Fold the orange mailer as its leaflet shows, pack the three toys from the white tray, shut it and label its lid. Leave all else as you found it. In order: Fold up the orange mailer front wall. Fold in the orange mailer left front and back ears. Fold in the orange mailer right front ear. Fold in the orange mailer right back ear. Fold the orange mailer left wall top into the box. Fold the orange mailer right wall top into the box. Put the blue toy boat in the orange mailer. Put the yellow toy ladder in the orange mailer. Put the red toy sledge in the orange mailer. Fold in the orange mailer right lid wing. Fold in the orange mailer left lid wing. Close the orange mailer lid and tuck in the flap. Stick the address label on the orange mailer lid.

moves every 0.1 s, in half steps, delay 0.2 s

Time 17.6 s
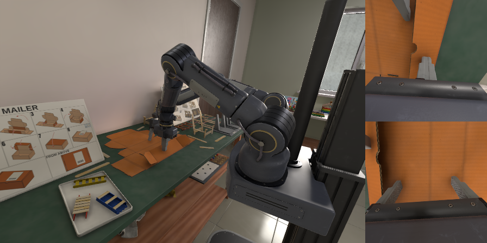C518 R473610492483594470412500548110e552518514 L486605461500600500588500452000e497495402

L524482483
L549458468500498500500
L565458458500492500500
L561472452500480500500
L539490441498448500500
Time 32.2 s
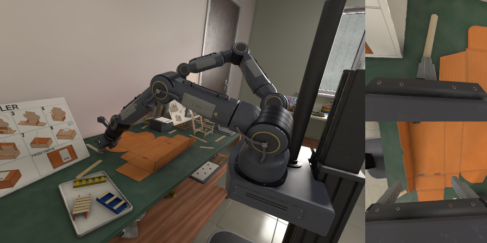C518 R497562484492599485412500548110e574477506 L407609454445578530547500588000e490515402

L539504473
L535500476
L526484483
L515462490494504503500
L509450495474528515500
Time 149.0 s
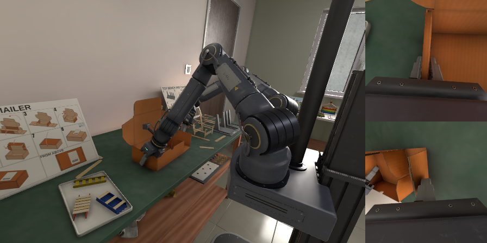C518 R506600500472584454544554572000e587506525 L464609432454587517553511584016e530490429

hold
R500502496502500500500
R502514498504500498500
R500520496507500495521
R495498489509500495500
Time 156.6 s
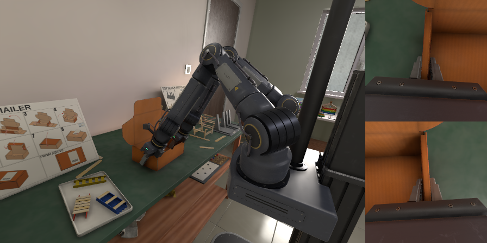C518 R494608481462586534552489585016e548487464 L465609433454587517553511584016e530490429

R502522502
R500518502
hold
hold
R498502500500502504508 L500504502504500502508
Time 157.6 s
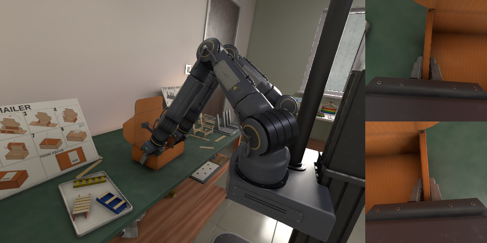C518 R495605480464589529553494585021e552482467 L465606433458589519552507585018e526483421

R523434507487468491500 L510432479498500484500e451466341
R511460525494442499500 L493442463499500488500e470484371
R505480538498426504500 L476460451499500492500
R505484542499420506500 L461476440
R503484542499420506500 L454490435
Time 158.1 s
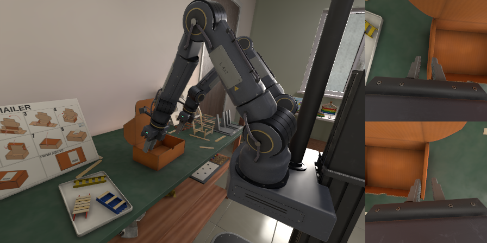C518 R501585480467594510530501595023e573473490 L469588426471594517553501585024e512468380

R503486540499422506500 L455494431
R503486542498422504500 L459496426500500500533
R501486542498420504500 L468500421
R495486545499418506500e515592561 L479506412500500498500
R486486548499426506500 L491508410498498498500
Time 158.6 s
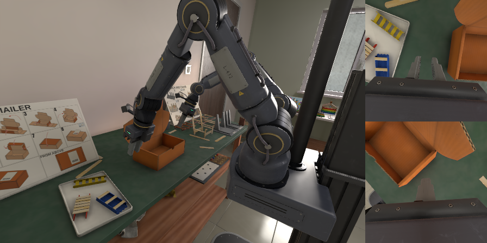C518 R502581491465592482459502591000e589488516 L458584409473595517553500585024e509469361

R472484554500442504500 L499512411498498498500
R447484561500466502500 L505514409498500498500
R426484555500488502500 L505516409500500498500
R428490523 L502520415500498496500
R438494485 L497528424
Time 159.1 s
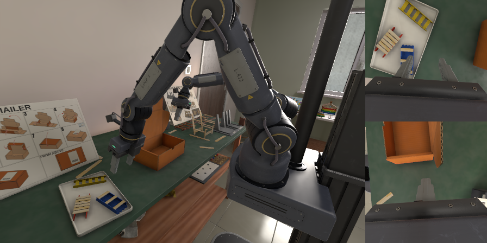C518 R495576506478590463415501553000e585508525 L455587384474595515552500585057e511470346

R455498457 L487542461
R470500449 L481550492498500500500
R486502467 L489532505
hold
R502498500
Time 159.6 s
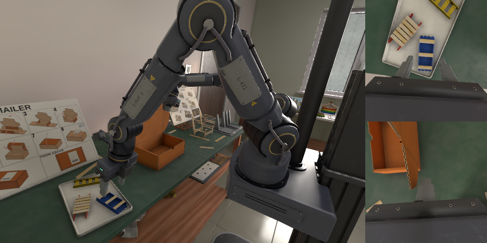C518 R480575502478590464415500552000e571511518 L452596370476596515552500586057e507477339

hold
hold
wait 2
R504498500 L502498502
hold
hold
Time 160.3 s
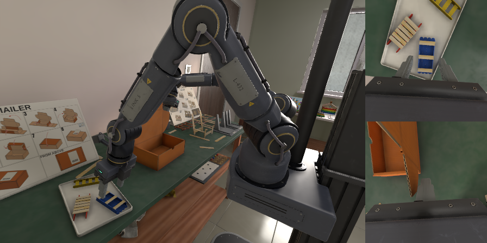C518 R479575501478590464415500553000e570511518 L451597370476596514552500586057e506477340

L502502500
L495520505
L485536510
L485540510
L491532507
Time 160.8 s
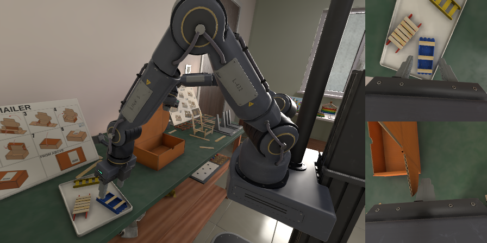C518 R479575501478590464415500553000e570511518 L451599371476596514552500586057e505479341

L493528507
L495524505
L496514502
hold
hold
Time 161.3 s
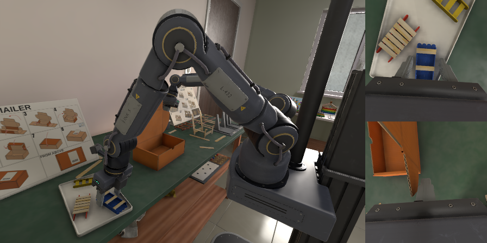C518 R479575501478590464415500553000e570511518 L448609373476596514552500586057e498485344

L502498500500500500483
hold
hold
hold
L504494500
L513472494
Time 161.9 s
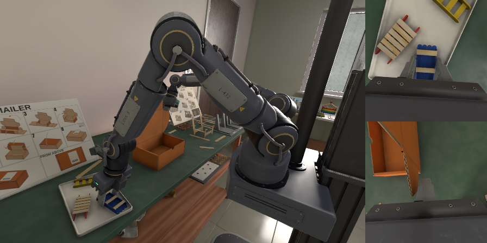C518 R479575501478590464415500553000e570511518 L447609373476596514552500586042e497486344

L521446489
L524434485
L524440485
L517462492
hold
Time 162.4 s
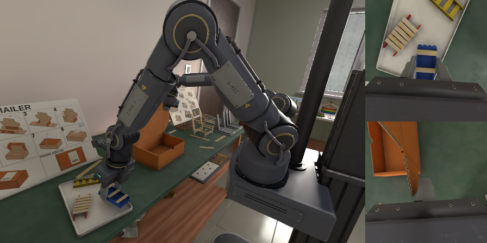C518 R479575501478590464415500553000e570511518 L451600371476596514551500586042e504479341

hold
hold
L499462542e510486515
L496428587
L500436617
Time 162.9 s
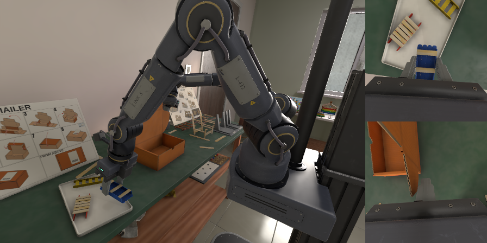C518 R479575501478590464415500553000e570511518 L452596370476596514552500586042e508476340

L505466626500502500500
L512482632
R502498500 L522488630
L539492626
L549494623
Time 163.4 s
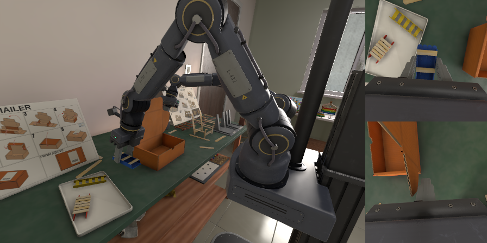C518 R479575501478590464415500553000e570511518 L453583401476596515552500585042e508471355

L555498620
L559500622e502506584
L559498624e504510584
Re498510502 L557498622e510514585
L556500618e514520585
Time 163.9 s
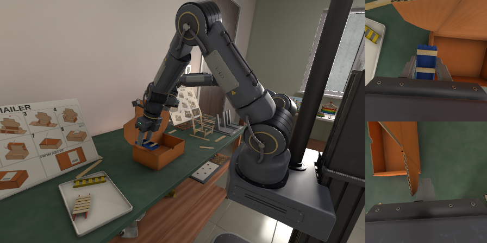C518 R479575501478590464415500553000e570511518 L466583435476596514552500585042e509471378

L556500616e516522583
L552502599e517524573
L544514577e514526563
L525546543e502534554
L510578517e492544551
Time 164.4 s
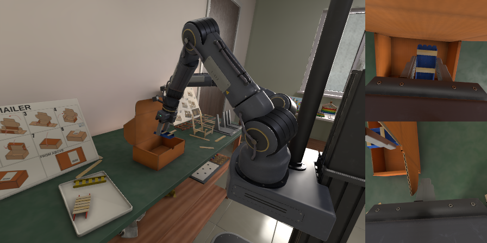C518 R479575501478590464415500553000e570512518 L481583466476596514552500585042e513476400

L500596504e486554548
L498592500
L498568498
L500542498
L502520498
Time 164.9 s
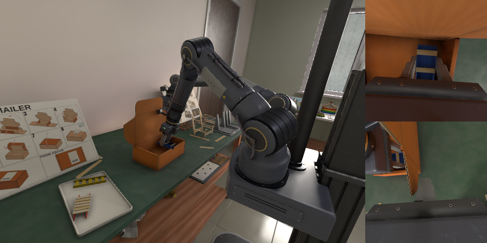C518 R479575501478590464415500553000e570512518 L484603473476596514552500585042e512488414

L502508498500500502506
hold
hold
hold
hold
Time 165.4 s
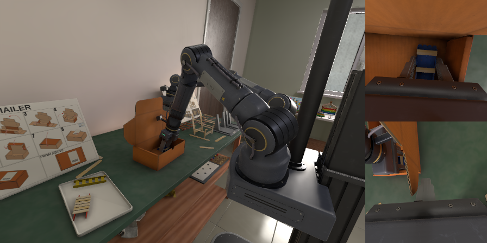C518 R479575501478590464415500553000e570512518 L484610473476596514552501585048e513491418

hold
hold
hold
L500498496
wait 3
L507452495
L511404491
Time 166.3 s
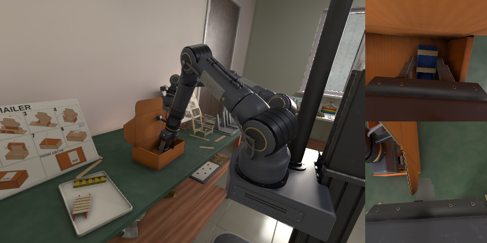C518 R479575501478590464415500553000e570512518 L484609473476596514552500585048e512491418

L512386486
L507398477
L483430444
L459468406500500498500e476470418
L446490388e469482413
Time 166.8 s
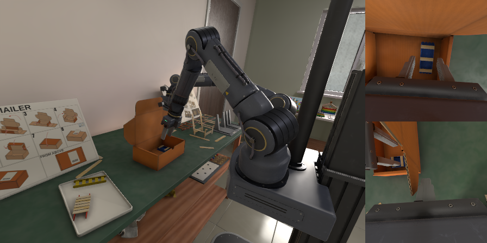C518 R479575501478590464415500553000e570512518 L486588470475596515552500585048e516477406

L444496386e476486416
L446498388e480490420
L446496390
L446498388
L444498388
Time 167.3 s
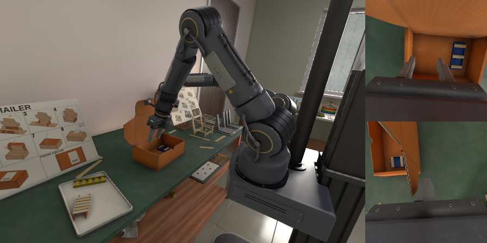C518 R479575501478590464415500553000e570512518 L472584442476596515553500585048e510471383

L439500391
L435502395500494500497
L438506421500468498497
L439508443500440496500
L439512463499424494500
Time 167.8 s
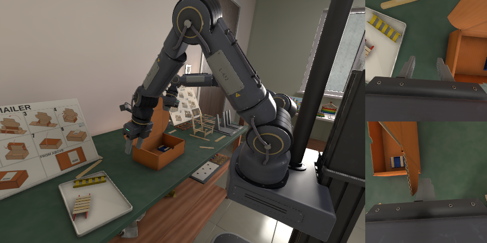C518 R479575501478590464415500553000e570512518 L455584412476596515551500586048e507472363

L436514469499416494500e469530544
L436516471497416494500e465538544
L440520473497420494500
L449542476500442496500
L462560482500470498500
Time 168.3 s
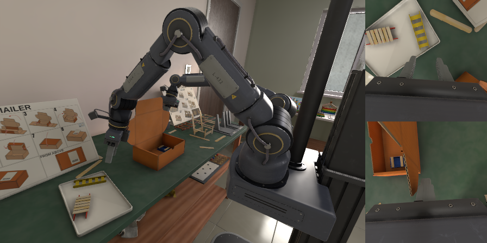C518 R479575501478590464415500553000e570512518 L438588401478597497485499599045e500478370

L480544488500488500500
hold
L502496500
hold
hold
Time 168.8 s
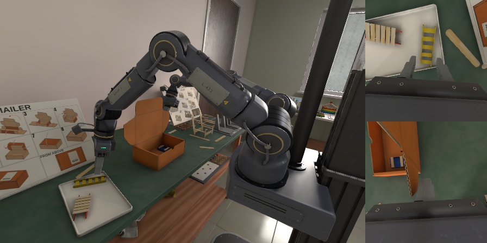C518 R479575501478590464415500553000e570512518 L429598397482598491456500590045e493488376

hold
hold
L502498502
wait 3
L500520496
L495542495
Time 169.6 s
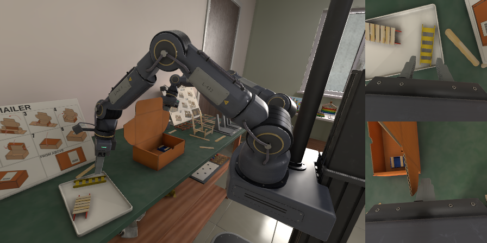C518 R479575501478590464415500553000e570512518 L429597397482598491457500590045e493488376

L493542493
L495530495
L498526496
L498526498
L498516498
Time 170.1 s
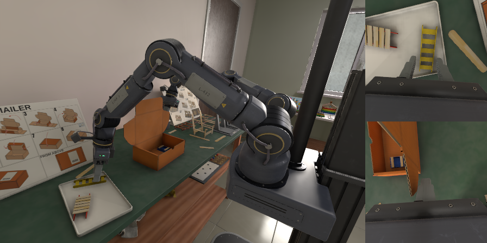C518 R479575501478590464415500553000e570512518 L427606396482598491457500590045e490494377

hold
hold
L502498500500500500484
hold
hold
hold
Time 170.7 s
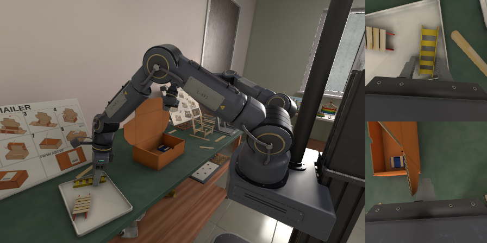C518 R479575501478590464415500553000e570512518 L427610396482598491457500590045e488497378

hold
hold
L502492500
L508470501
L515448504
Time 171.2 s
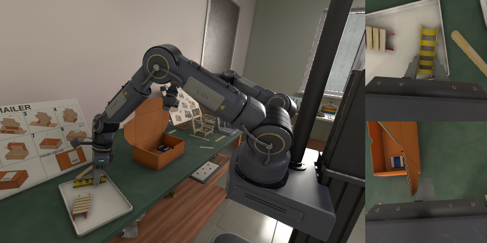C518 R479575501478590464415500553000e570512518 L427610396482598491457500590032e488497378

L517436506
L515440506
L509462505
hold
L502498500
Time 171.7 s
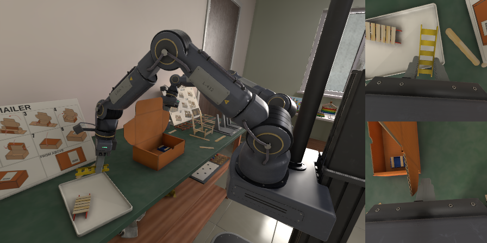C518 R479575501478590464415500553000e570512518 L430596397482598491457500590032e493488376

hold
L506492499
L527460509500506502500
L550432516500518500500
L558442517500538500500
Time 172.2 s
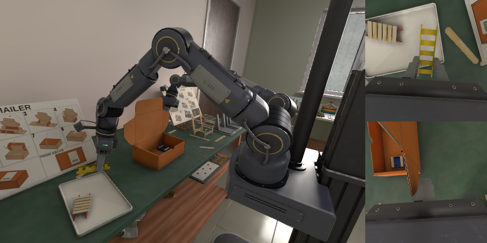C518 R479575501478590464415500553000e570512518 L431595398482598491457500590032e494486376

L552474512500556500500
L546488511500568500500
L546492511500570498500e512488452
L546492515500568498500e509492455
L547492519500564500500
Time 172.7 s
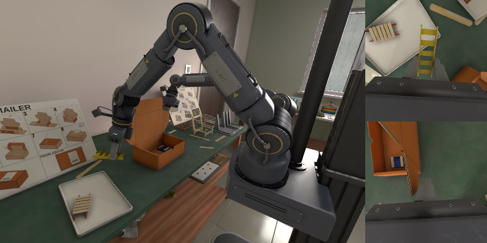C518 R479575501478590464415500553000e570512518 L444584402479598500503500600032e504474369

L554492530500556500500
L560494547500546500500
L566494577500526500500
L568498601
L570500612
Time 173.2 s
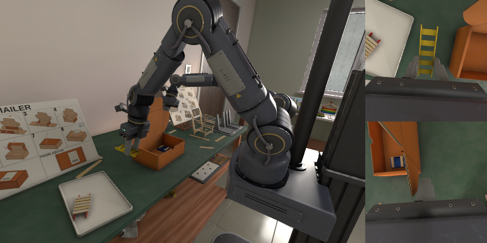C518 R479575501478590464415500553000e570512518 L459583411482598510552500586032e507471362

L568498613
L566498613502500500500
L565500609e507512576
L558506594e506516568
L545516573
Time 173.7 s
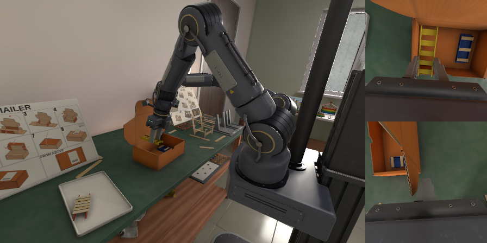C518 R479575501478590464415500553000e570512518 L477583441483598511553500585032e510470381

L525546541
L508578515
L498594502
L498588500
L500566498
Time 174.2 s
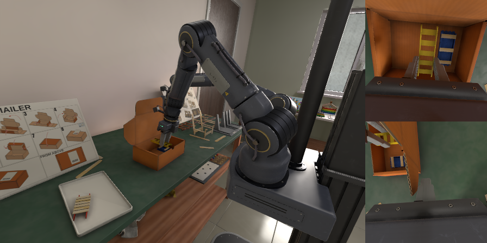C518 R479575501478590464415500553000e570512518 L485596455483598511553500585032e510477398

L502542498
L502520498
L500508498500500500510
L500502498500500500506
hold
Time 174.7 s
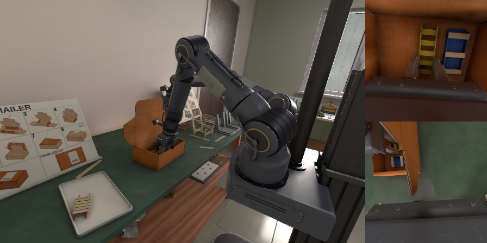C518 R479575501478590464415500553000e570512518 L485609455483598511553500585032e508486407

hold
hold
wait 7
L507448493
L511398489
L510380483e519434425
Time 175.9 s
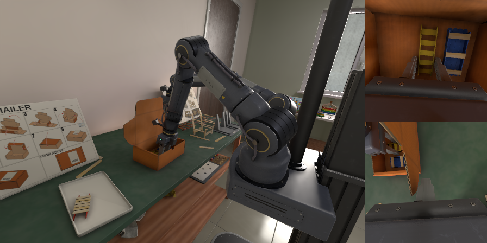C518 R479575501478590464415500553000e570512518 L485610455483598511553500585038e508486408

L501396472e513448424
L469432439e498466420
L440474406e482486418
L424494388
L424498388
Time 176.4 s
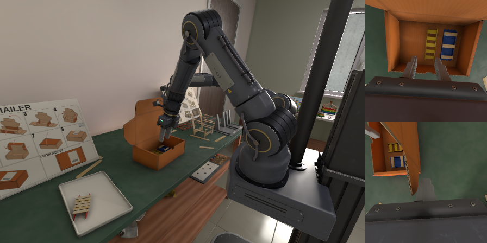C518 R479575501478590464415500553000e570512518 L483584448482598511553500585038e512471388

L424498390
L424496388500500500516
L428498386500506502500
L434502389500514502500
L438506385502528502500
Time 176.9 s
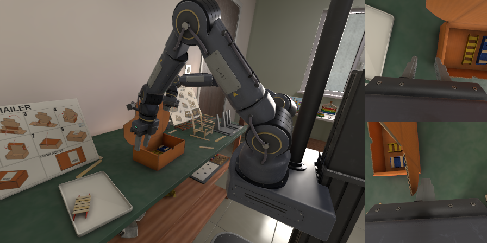C518 R479575501478590464415500553000e570512518 L462583418483598511553499585038e507471366

L443512380504542503500
L447514379505548505500
L449514379503550506500
L449514375503552506500e493562406
L450520387504548503500
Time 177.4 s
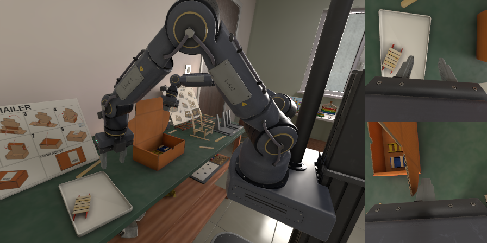C518 R479575501478590464415500553000e570512518 L445586387485597519575499566054e504478342

L457542425504534503500
L468562472502520502500
L486544498498510502500
L498514502
hold
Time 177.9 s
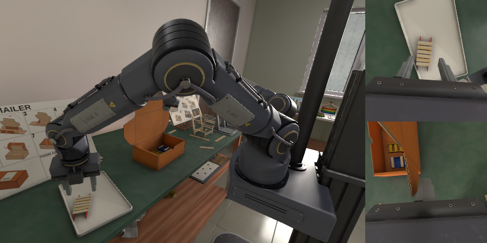C518 R479575501478591464415500553000e570512518 L432596363491596527594499535054e499496325

hold
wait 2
L502498502
L502496504
hold
hold
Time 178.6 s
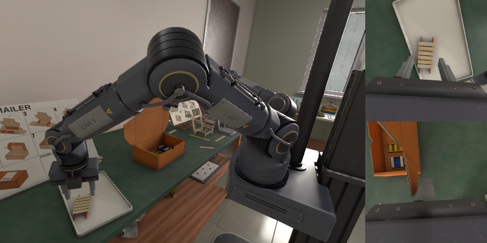C518 R479575501478591464415500553000e570512518 L431598364490596526594500534054e499497326

hold
L499520512
L495538523
L494540521500498500500
L497532512
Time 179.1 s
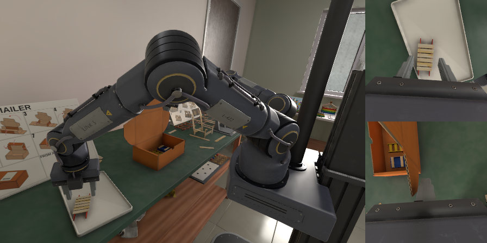C518 R479575501478591464415500553000e570512518 L431601366491596527594500534054e498498326

L499528510
L499524510
L501514506
L500504502
hold
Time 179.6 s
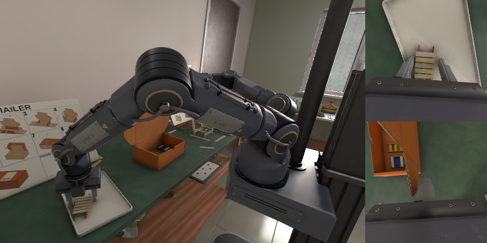C518 R479575501478591464415500553000e570512518 L430609369491596526594500535054e493505329

hold
L502498500500500500485
hold
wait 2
L504492500
L507470489
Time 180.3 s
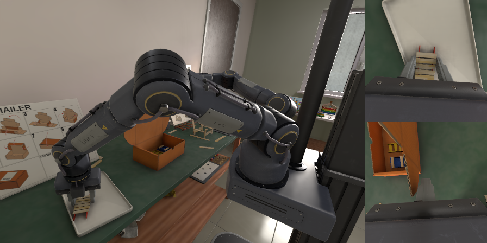C518 R479575501478591464415500553000e570512518 L430610369490596526594500535042e493505329

L510448479
L513436474
L513438476
L507462487
L503486496
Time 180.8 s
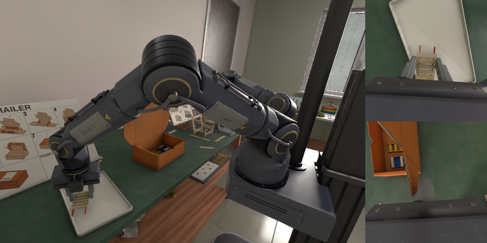C518 R479575501478590464415500553000e570512518 L431600365490596526594500535042e497499327

hold
hold
hold
hold
L519464542
L538434584500496500500
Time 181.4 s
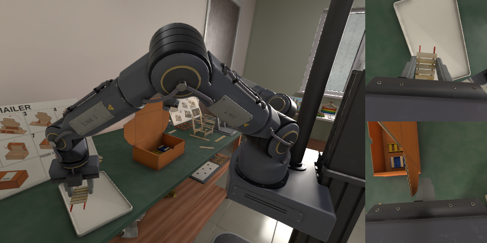C518 R479575501478591464415500553000e570512518 L432596364490596526594500535042e499496326

L551438607500472500500
L553466608500448500500
L555480610500438500500
L555486608500436500500e511450595
L554490610500444500500
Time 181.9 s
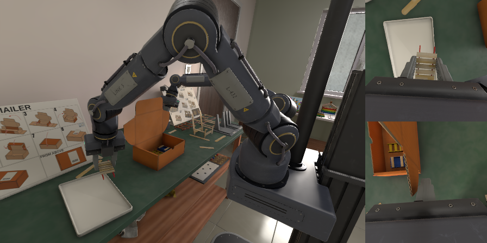C518 R479575501478590464415500553000e570512518 L443585388484596523581500558042e504481338

L554490618500454500500
L551492621500472500500
L547496623
L547498625
L547498625
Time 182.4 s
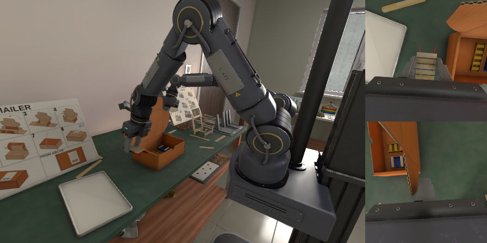C518 R479575501478590464415500553000e570512518 L457583419476596514552500585042e507471365

L545504603
L540514582
L524544546
L510574517e477542547
L500590504
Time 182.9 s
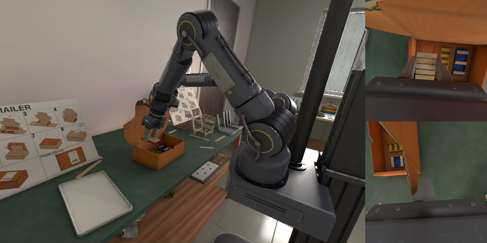C518 R479575501478590464415500553000e570512518 L468585447476596514552500585042e509473387

L498590500
L500572498
L502546498
L502522500
L502508498500500500506
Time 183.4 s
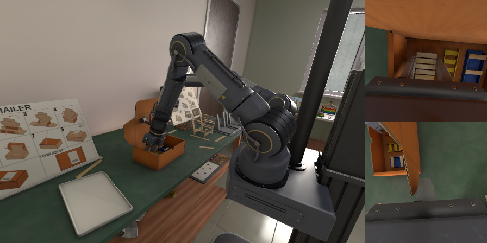C518 R479575501478590464415500553000e570512518 L469607448476596514552500585042e504485400

hold
L502500498
hold
hold
hold
